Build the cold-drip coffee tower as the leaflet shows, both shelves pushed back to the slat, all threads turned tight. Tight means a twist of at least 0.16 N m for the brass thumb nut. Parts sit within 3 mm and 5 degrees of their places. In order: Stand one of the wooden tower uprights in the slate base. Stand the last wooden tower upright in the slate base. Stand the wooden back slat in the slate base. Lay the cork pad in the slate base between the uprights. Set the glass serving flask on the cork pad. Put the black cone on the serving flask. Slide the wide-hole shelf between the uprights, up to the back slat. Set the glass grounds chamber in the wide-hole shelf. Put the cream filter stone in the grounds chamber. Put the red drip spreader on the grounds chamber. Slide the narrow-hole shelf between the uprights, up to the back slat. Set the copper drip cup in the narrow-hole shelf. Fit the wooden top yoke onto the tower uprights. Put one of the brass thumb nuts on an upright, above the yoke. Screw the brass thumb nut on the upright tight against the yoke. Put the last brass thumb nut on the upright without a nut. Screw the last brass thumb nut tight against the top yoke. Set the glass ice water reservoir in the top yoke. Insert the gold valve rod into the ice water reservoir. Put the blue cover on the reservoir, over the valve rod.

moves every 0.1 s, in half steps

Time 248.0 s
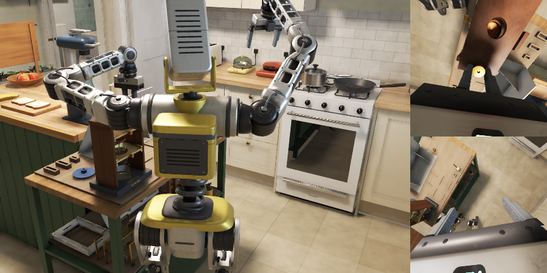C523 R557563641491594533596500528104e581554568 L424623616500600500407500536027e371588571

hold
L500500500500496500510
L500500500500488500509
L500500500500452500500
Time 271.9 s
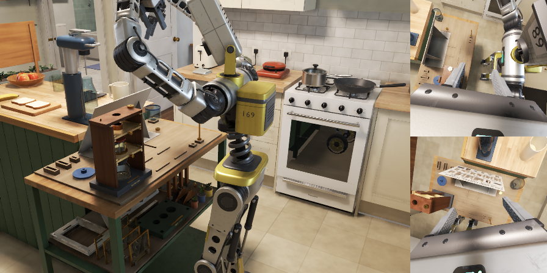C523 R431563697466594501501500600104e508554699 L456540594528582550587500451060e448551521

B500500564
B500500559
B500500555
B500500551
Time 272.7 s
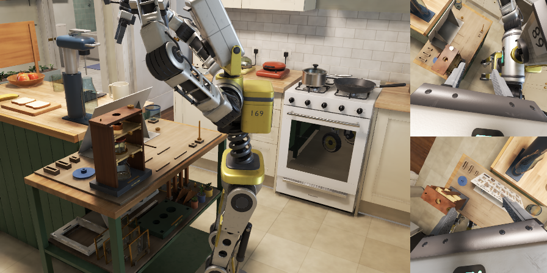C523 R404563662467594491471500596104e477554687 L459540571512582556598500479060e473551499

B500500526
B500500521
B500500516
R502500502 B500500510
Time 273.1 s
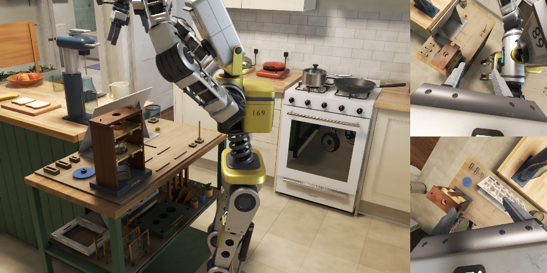C523 R400563654468594488465500594104e471554683 L461540566508582557599500486060e479551496

B500500505
R500500502
hold
hold
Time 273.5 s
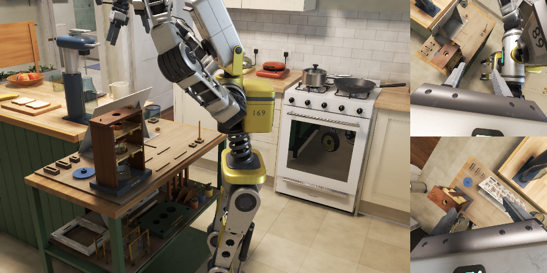C523 R400563653468594488464500593104e470554683 L461540565507582557599500487060e480551495

R499512508500508498500
R501530520502518498500
R502558540501534496500
R506578556501548492500
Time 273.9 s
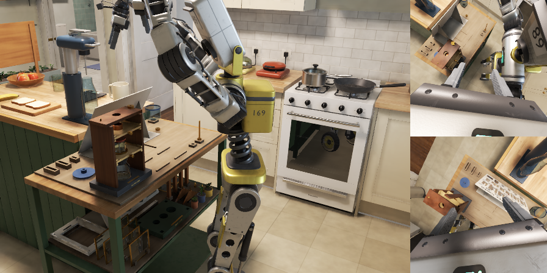C523 R400569657468595493477499597104e471557687 L461540565507582557599500487060e480551495

R521592570500558488500
R536596578500562486495
R553592583498562484500
R563588584496560484489
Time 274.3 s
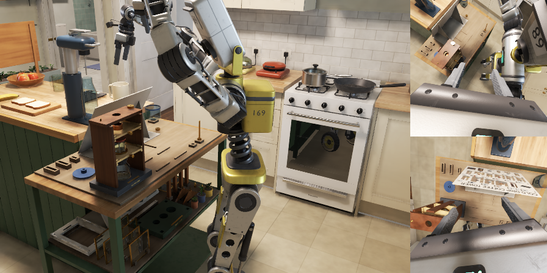C523 R407589673477597505520500598099e477566701 L461540565507582557599500487060e480551495

R567588583496558484500
R565588581494558485494
R565586581492558485500e558546550
R565586581490558485494
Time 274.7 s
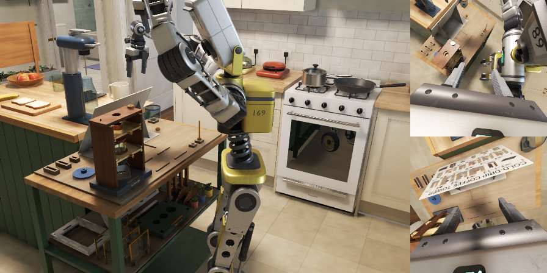C523 R421608690490599507559500580087e489576713 L461540565507582557599500487060e480551495

R565586579488558488500
R564586577488558490494
R564586577486558490500
R562586578487558492495
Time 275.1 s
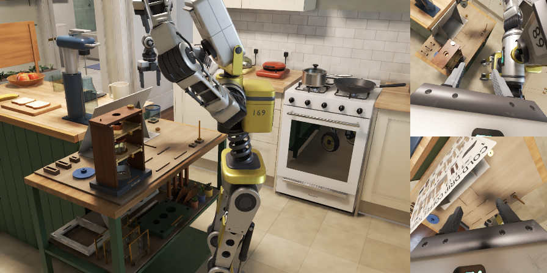C523 R433624705499600501585500553075e503588721 L461540565507582557599500487060e480551495

R562586578485558494500
R562586576485558496494
R560586576485558496500
R556586577486558498494
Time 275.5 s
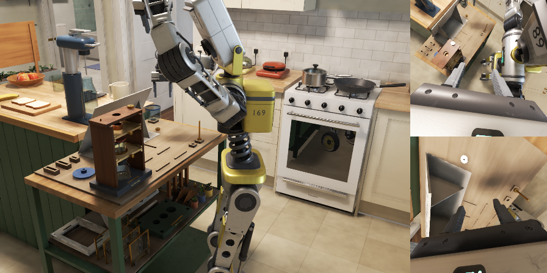C523 R447645723501599488600500507064e518599723 L461540565507582557599500487060e480551495

R544584574486556500500e546530497
R527584569486552502494e522518499
R489582560488544504500
R453580552492538503494
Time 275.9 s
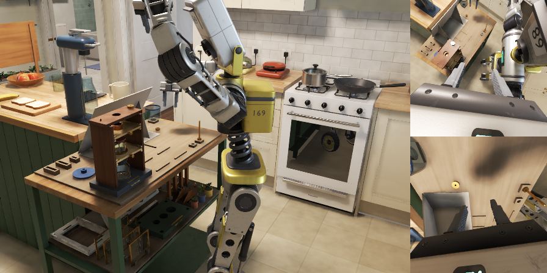C523 R452663738493597478595499469053e522602723 L461540565507582557599500487060e480551495

R430576543496532503500
R422574534498524502500e389492486 Le498500500
R437570522500516502500
R459566508498510502500
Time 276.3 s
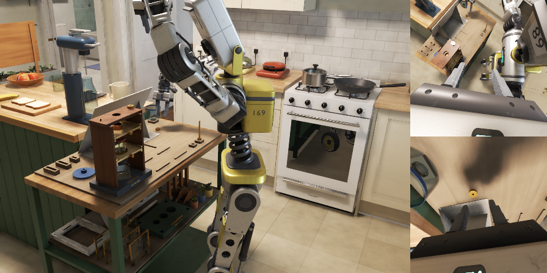C523 R439679746488597477587499451047e501600721 L461540565507582557599500487060e480551495

R478544503
R492526501
hold
hold
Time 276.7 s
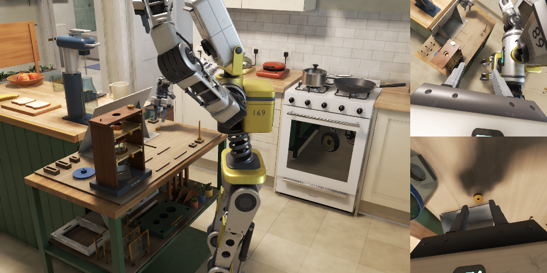C523 R436685746487596477586500450047e496603719 L461540565507582557599500487060e480551495

R500500498
hold
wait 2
R500506498
R497514496
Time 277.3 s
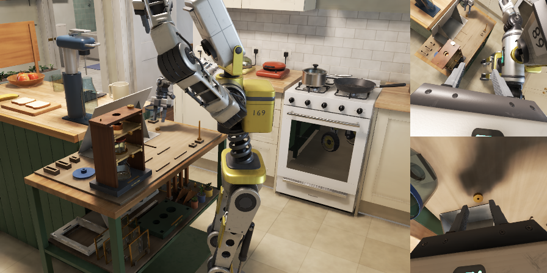C523 R436686746487597477587500450047e496603719 L461540565507582557599500487060e480551495

R495528495
R495540493502500500500
R495544491
R495538491
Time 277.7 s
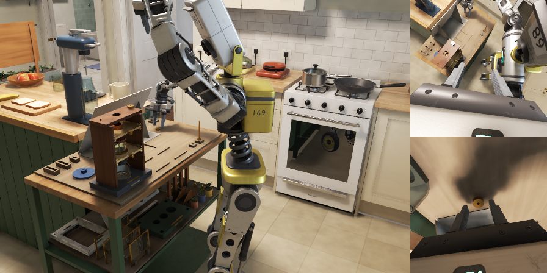C523 R435692745487597478587500450047e492606718 L461540565507582557599500487060e480551495

R497526494
R497514496
hold
hold
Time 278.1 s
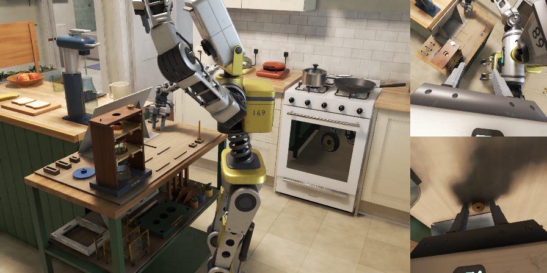C523 R434697744487597478587500450047e491608717 L461540565507582557599500487060e480551495

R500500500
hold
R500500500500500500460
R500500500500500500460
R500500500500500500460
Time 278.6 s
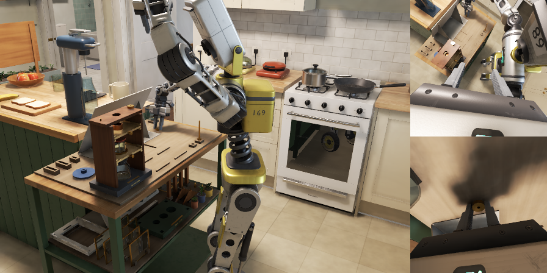C523 R434697744487597478586500450027e491608717 L461540565507582557599500487060e480551495

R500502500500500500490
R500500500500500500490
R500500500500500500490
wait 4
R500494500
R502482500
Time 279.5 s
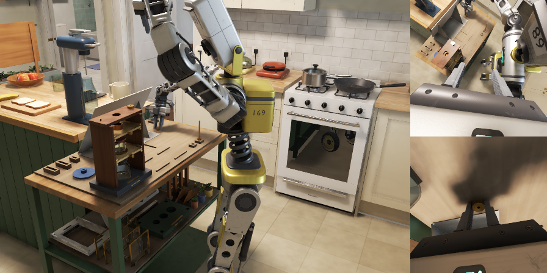C523 R434696744487597478586500450027e491608717 L461540565507582557599500487060e480551495

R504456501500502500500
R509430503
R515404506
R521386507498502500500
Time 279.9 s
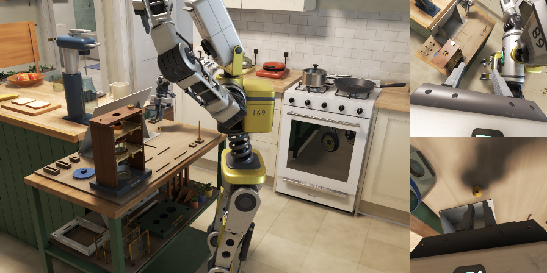C523 R436683744487597478586501449020e499601720 L461540565507582557599500487060e480551495

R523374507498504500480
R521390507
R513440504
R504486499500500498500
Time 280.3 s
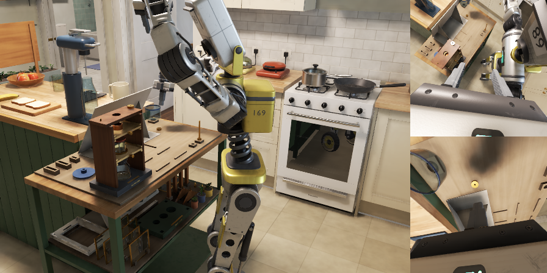C523 R440662746486597478585501447000e510598723 L461540565507582557599500487060e480551495

hold
hold
R500502500
R498514500
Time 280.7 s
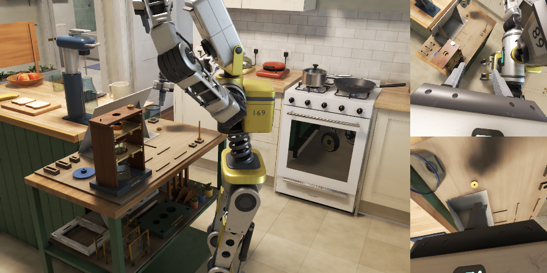C523 R440662745486597478585500447000e510598723 L461540565507582557599500487060e480551495

R494532503500498500500
R491560505
R489580506500498500500
R491584505500498500500
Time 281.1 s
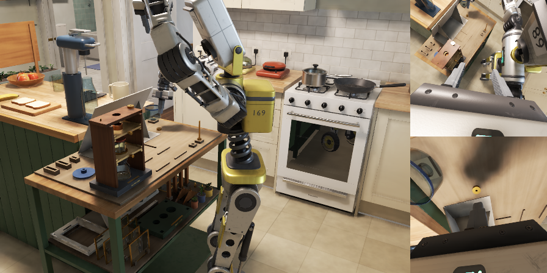C523 R438676746487597478586500449000e504599722 L461540565507582557599500487060e480551495

R494572503500498500540
R498548502500498500540
R498528500500498502540
R498512500500500502500
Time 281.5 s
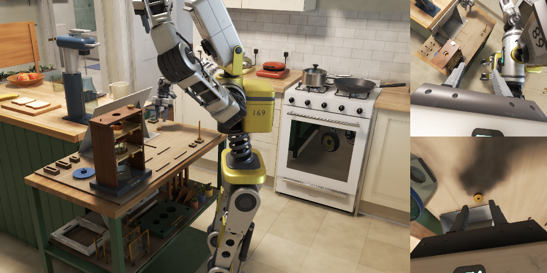C523 R438685747487597477587500450046e498603720 L461540565507582557599500487060e480551495

hold
hold
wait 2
R500506498
R499514496
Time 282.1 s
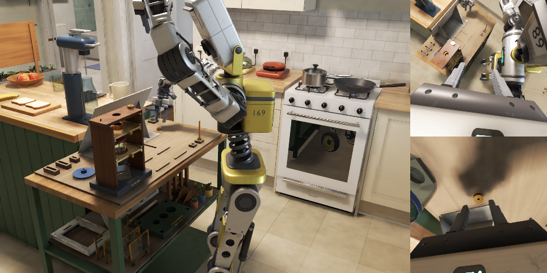C523 R438686746487597478586500450046e498603720 L461540565507582557599500487060e480551495

R497528494
R495538493
R495542491
R495538491
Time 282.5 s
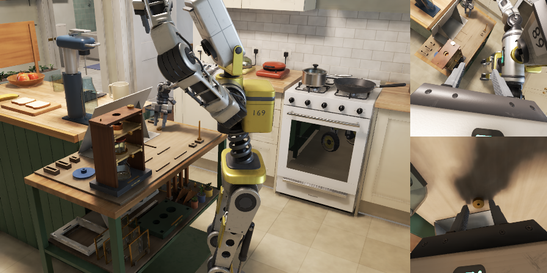C523 R437693745487597477586500450046e495606718 L461540565507582557599500487060e480551495

R495526493
R497514496
hold
hold
hold
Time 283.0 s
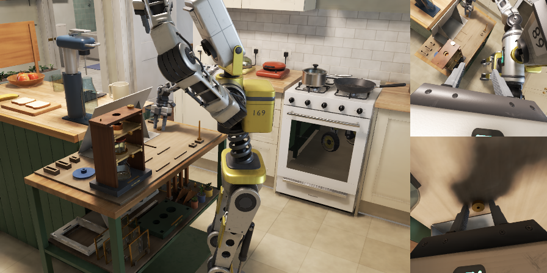C523 R436697744487597478586500450046e493608718 L461540565507582557599500487060e480551495

R500500500500500498460
R500500500500500498460
R500500500500500500460
R500500500500500500490
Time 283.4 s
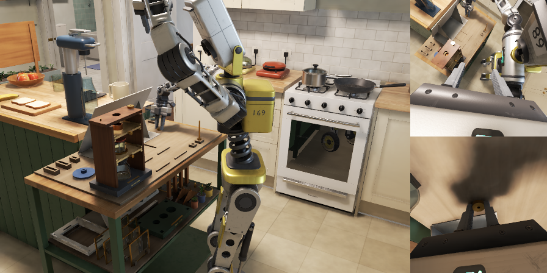C523 R436697744487597478586500450025e493608717 L461540565507582557599500487060e480551495

R500500500500500500490
R500500500500500500490
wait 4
R500492500
R500480500
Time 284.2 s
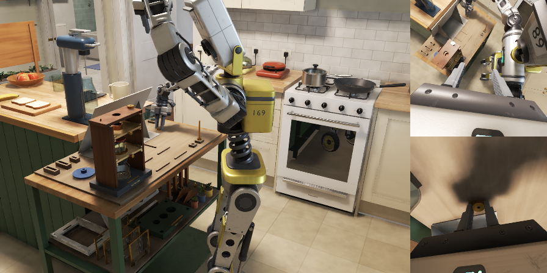C523 R436696744487597478586500450025e493608718 L461540565507582557599500487060e480551495

R504454497500502500500
R508426497500504500500
R514398496500506500500
R517380493500508500500
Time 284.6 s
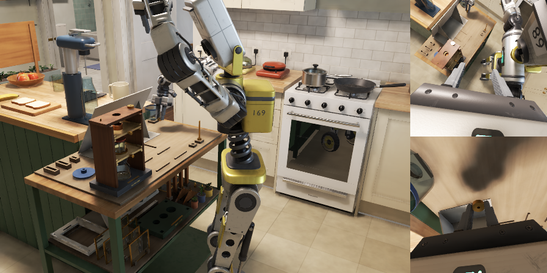C523 R438678743486597479585500447025e502601721 L461540565507582557599500487060e480551495

R521370491500510500500
R523368490498510500500
R521366493498510500500
R521368489498510498500
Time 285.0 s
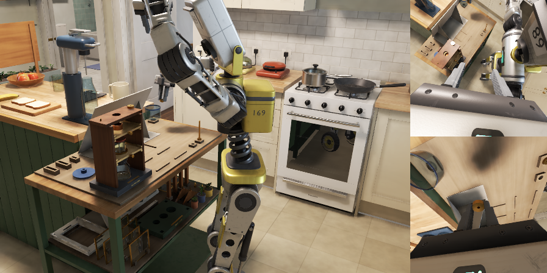C523 R442654742484597479581501441025e517599723 L461540565507582557599500487060e480551495

R515380476500506498500
R505398455
R491426425500492498500
R477452398498486498500
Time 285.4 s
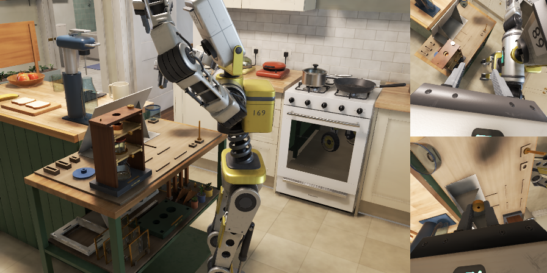C523 R443631730485597480581501441025e519598723 L461540565507582557599500487060e480551495

R468470379498480500500
R464478370498478500500
R464482368498478500500
R464482366498478500500e448472492 Le500500500
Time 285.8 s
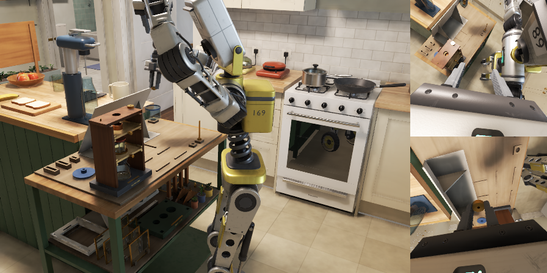C523 R436627703488597477589500454025e512595723 L461540565507582557599500487060e480551495

R464482368498476500500
R464478370500478500500
R464482368500478498500
R464480368498478500500
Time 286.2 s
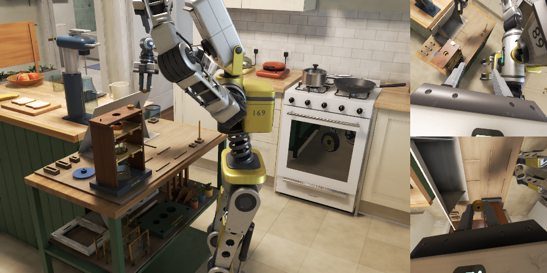C523 R429623678492597477595500468025e497588719 L461540565507582557599500487060e480551495

R464480368498478500500e417458458
R464480368498478500500e415456448
R464480370498478500500
R464482370498478500500
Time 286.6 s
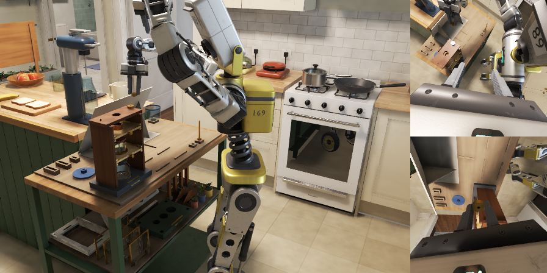C523 R421618647497597475599499485025e479579708 L461540565507582557599500487060e480551495

R464482370500478502500
R464480370500478502500
R464480370498478500500
R464480370498478500500
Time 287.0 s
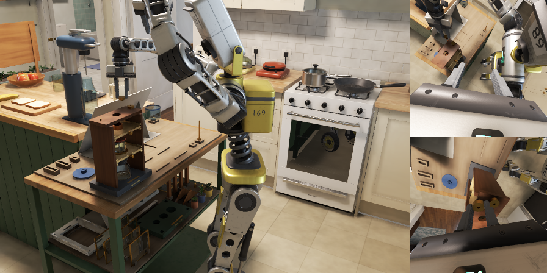C523 R413614619501597474600499502025e462574689 L461540565507582557599500487060e480551495

R464482370498478502500
R464480370500478502500
R465482374500478502500
R466488382498480502500
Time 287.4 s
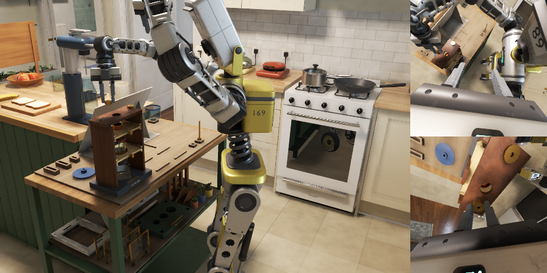C523 R407611595505597475599499516025e451572661 L461540565507582557599500487060e480551495

R474500405498484502500
R480510432500490500500
R486518464500494500500
R494522487
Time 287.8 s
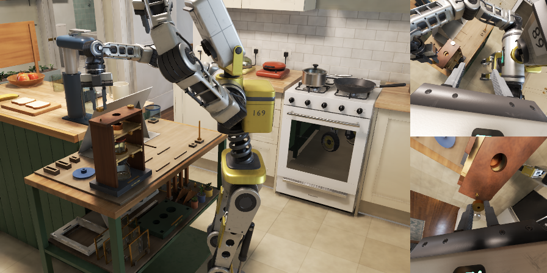C523 R403613579507597475597499525025e450574641 L461540565507582557599500487060e480551495

R498516500
R498508502
hold
R500502500
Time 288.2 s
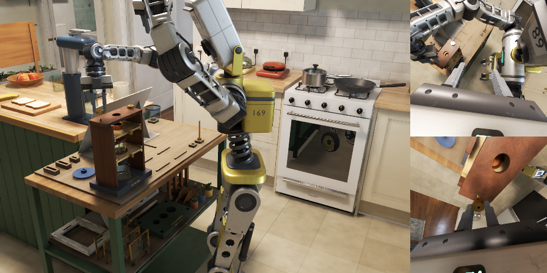C523 R402615579507597475597500525025e449576642 L461540565507582557599500487060e480551495

hold
hold
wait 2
R500504502
R501508504
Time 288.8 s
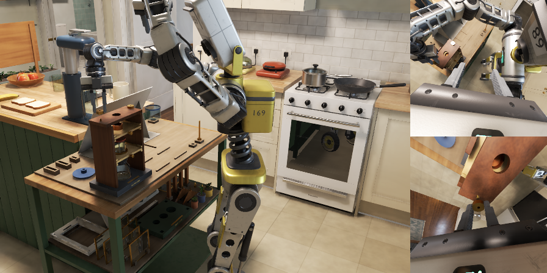C523 R402615579507597475597500525025e449576642 L461540565507582557599500487060e480551495

R501512504
R500512500
R498510500
R500510500
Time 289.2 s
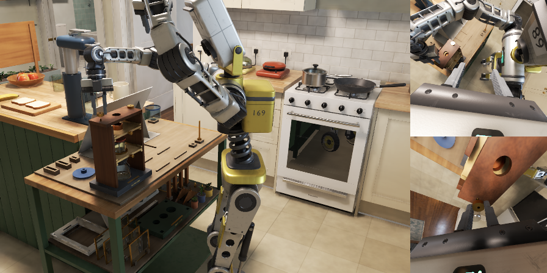C523 R402618579507597475597500525025e449577643 L461540565507582557599500487060e480551495

R500512500
R500512500
R500512500
R500510500
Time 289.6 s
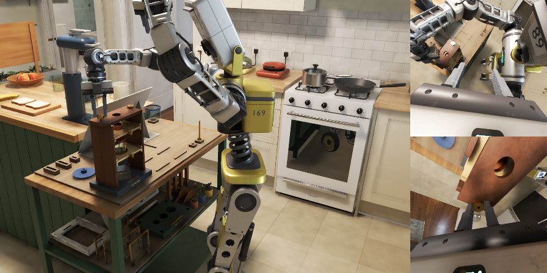C523 R402620579507597475597500525025e449578644 L461540565507582557599500487060e480551495

R500506500
hold
hold
R500502500500500500514
hold
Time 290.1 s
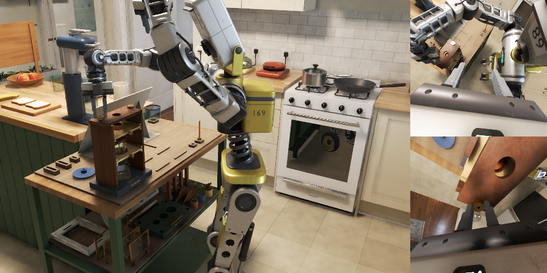C523 R402621579507597475597500525033e449578644 L461540565507582557599500487060e480551495

hold
R500500500
R500500500500490500500
R500500502502450502500
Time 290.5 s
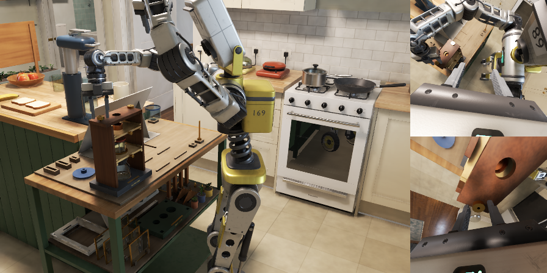C523 R402621580507597475596500528039e448578644 L461540565507582557599500487060e480551495

R502500500505410503500
R502502500505398503500
R502502500505400503500
R500502502503416504500
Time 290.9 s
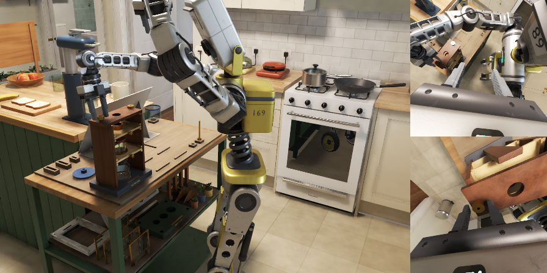C523 R403621580517597485565500576039e451581627 L461540565507582557599500487060e480551495

R502500502501438504500e529510421
R505500503501458504500
R503500504501478504500
R500500502500492502500
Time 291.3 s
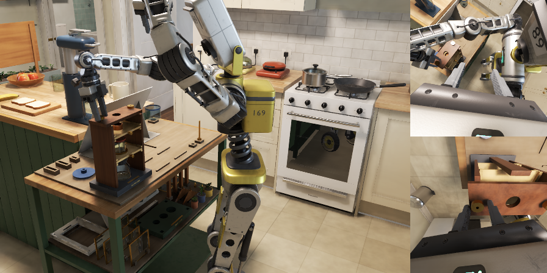C523 R403621580519598494527501596039e454582620 L461540565507582557599500487060e480551495

hold
hold
hold
hold
hold
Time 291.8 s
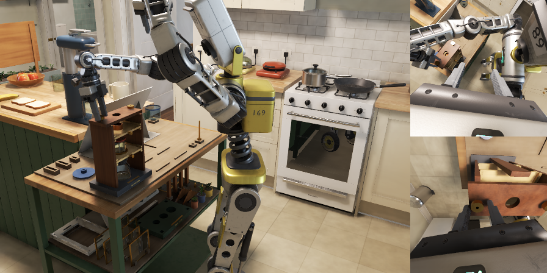C523 R403621580519598494526501596039e454582620 L461540565507582557599500487060e480551495

R500500500500498500500
R500500500500488500500
R500500502500478502500e512506472
R502500502500474502500
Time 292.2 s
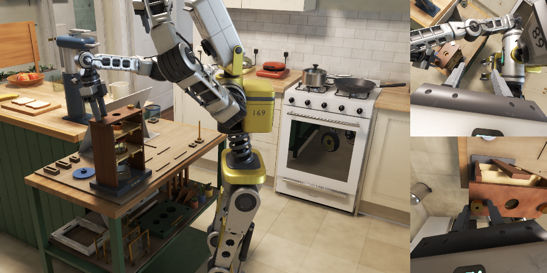C523 R403621580519598496518501598039e455582616 L461540565507582557599500487060e480551495

R504500501500478502500
R502500502500488500500e503500493
hold
hold
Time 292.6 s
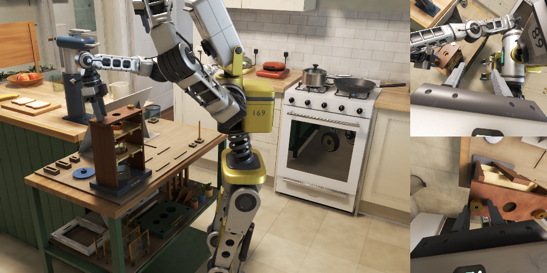C523 R404621581519598497508501600039e456583615 L461540566507582557599500487060e480551495

hold
hold
hold
hold
R500500500500496500500
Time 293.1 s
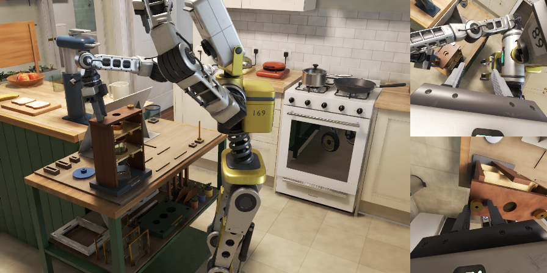C523 R404621580519598498508501600039e456583615 L461540565507582557599500487060e480551495

R500500500500490502500
R500500500500488502500
R502502500500488500500
R502502500500488500500
